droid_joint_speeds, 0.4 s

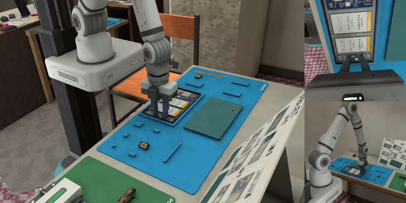R joints 15 33 127 0 20 -108, 459 -106 18, 0 0 -100, 100 7 0, 29. Torso joints 470. Base. Camera 944 -749 568, -53 66 -53, 80 60 -6

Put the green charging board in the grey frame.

[0.00, 0.00, 0.00, 0.00, 0.00, 0.00, 0.78, 0.000, 0.000, 0.000, 0.000]
